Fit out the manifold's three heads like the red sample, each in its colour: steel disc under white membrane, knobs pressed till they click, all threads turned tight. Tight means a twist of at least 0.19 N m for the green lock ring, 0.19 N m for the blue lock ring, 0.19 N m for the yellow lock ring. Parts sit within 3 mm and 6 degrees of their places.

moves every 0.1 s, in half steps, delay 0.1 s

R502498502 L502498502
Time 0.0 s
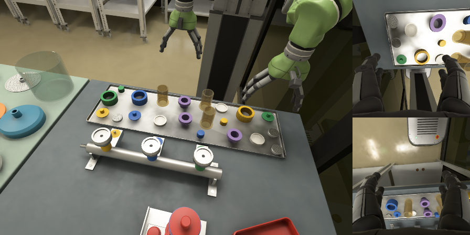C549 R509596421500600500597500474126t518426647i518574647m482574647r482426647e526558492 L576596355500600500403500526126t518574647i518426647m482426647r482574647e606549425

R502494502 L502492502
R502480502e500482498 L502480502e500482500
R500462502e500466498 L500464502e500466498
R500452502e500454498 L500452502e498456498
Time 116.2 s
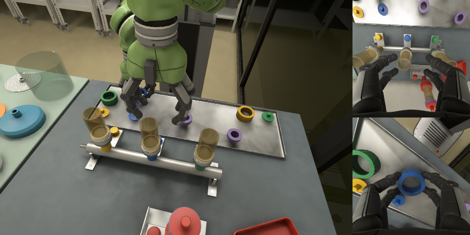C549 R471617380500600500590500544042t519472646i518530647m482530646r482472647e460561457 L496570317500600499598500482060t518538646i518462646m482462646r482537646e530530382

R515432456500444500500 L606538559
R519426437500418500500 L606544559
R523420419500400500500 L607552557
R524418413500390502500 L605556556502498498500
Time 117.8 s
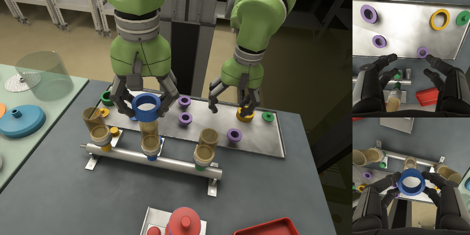C549 R489568315499600501401500484042t519472646i518530647m482530646r482472647e474515390 L541592342500600499599500483060t518538646i518462646m482462646r482537646e554551415

R502512488498478500500
R498510500
R497508504
hold
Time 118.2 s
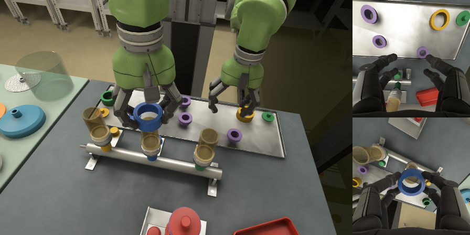C549 R489570313499600500403499474042t519472646i518530647m482530646r482472647e474516388 L541592342500600500599500483060t518538646i518462646m482462646r482538646e554551415

hold
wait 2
R499498504
R497498505
hold
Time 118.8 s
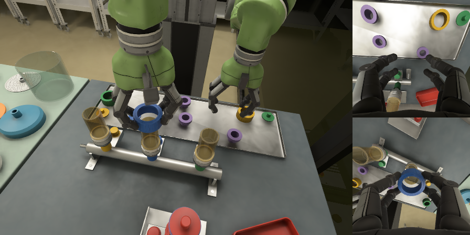C549 R489570313500600500403499474042t519472646i518530647m482530646r482472647e474516389 L541592342500600500599500483060t518538646i518462646m482462646r482537646e554551415

hold
hold
R499510504
R499522506
R499538506
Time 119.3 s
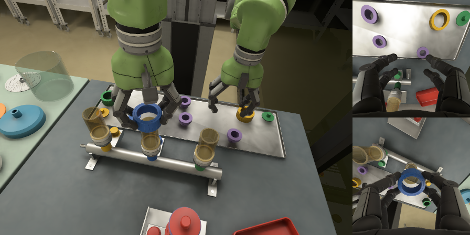C549 R489571313499600500403499474042t519472646i518530647m482530646r482472647e474516389 L541592342500600500599500483060t518538646i518462646m482462646r482537646e554551415

R499546504
R499558504
R500562502
R500560502
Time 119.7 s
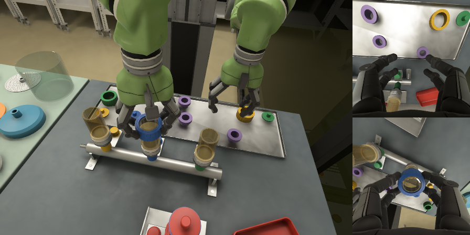C549 R489581313499600500403500474042t519472646i518530647m482530646r482472647e474522389 L541592342500600500599500483060t518538646i518462646m482462646r482537646e554551415

R500548502
R499534504
R499522504
R499512504498506500500
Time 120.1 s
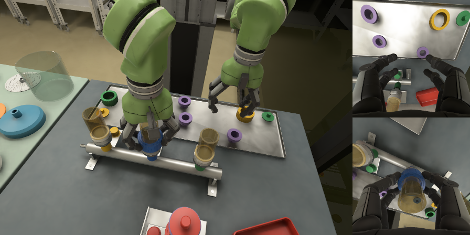C549 R489592313499600500403499474042t519472646i518530647m482530646r482472647e474527389 L541592342500600500599500483060t518538646i518462646m482462646r482537646e554551415

R499506504498518500500
R499502504500542498500
R499502504500566498500
R499502504500592500500
